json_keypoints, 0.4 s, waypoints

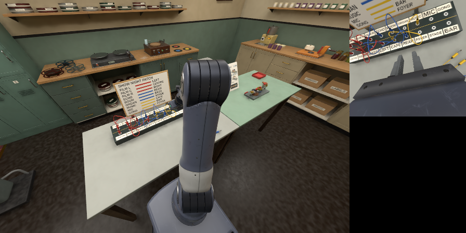R 532 -199 234, 56 0 -83, 0 -100 0, 25. Base. Head -31 45. Camera 10 111 762, 60 -37 -71, -52 -85 0
{"arm": {"points": [464.9, -199.1, 333.3, 532.1, -176.6, 233.9, 532.0, -222.1, 233.9]}, "base": [0.0, 0.0, 0.000], "head": [-0.549, 0.787]}

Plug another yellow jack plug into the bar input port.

{"arm": {"points": [465.3, -198.6, 333.2, 532.5, -176.0, 233.8, 532.4, -221.5, 233.8]}, "base": [0.4, -119.5, 0.000]}
